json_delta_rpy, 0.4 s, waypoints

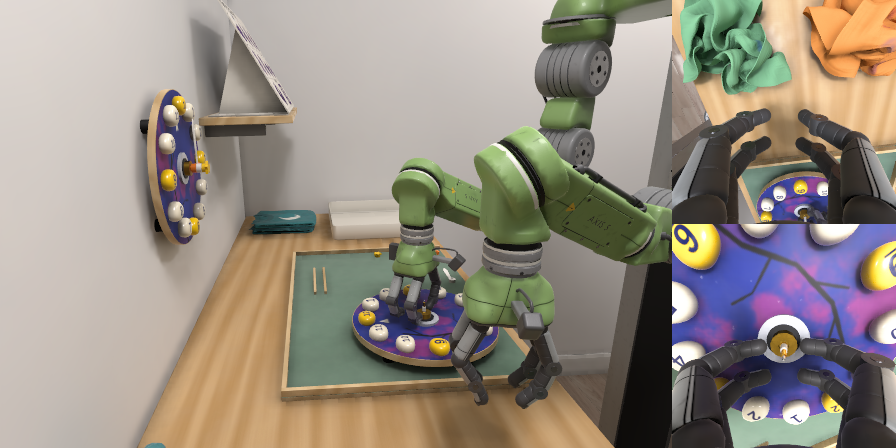R 456 13 44, 0 0 -100, 61 79 0, 32, tips 18 -24 131, 18 24 130, -18 22 130, -18 -22 130. L 431 339 123, 0 0 -100, 98 -18 0, 29, tips 19 23 147, 18 -23 146, -18 -23 146, -18 22 146. Base. Camera 643 784 463, -5 -96 -29, -100 6 -2

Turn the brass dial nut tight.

{"right": {"position": {"x": 2.1, "y": 1.5, "z": 0.4}, "rotation": {"roll": 0.0, "pitch": 0.1, "yaw": 7.0}, "grip": 0.24, "thumb": {"thumb_x": 0.2, "thumb_y": 0.3, "thumb_z": 0.0}, "index": {"index_x": 0.0, "index_y": -0.3, "index_z": 0.1}, "middle": {"middle_x": 0.0, "middle_y": 0.1, "middle_z": -0.2}, "ring": {"ring_x": 0.0, "ring_y": -0.4, "ring_z": 0.2}}, "left": {"position": {"x": 0.1, "y": -0.1, "z": -0.1}, "rotation": {"roll": 0.0, "pitch": 0.1, "yaw": 0.0}, "thumb": {"thumb_x": 0.0, "thumb_y": -0.6, "thumb_z": -0.1}, "index": {"index_x": 0.0, "index_y": -0.3, "index_z": 0.1}, "middle": {"middle_x": 0.0, "middle_y": -0.4, "middle_z": 0.1}, "ring": {"ring_x": 0.0, "ring_y": -0.1, "ring_z": -0.1}}, "base": {"forward": -0.2, "left": 0.0, "turn_left": 0.0}}
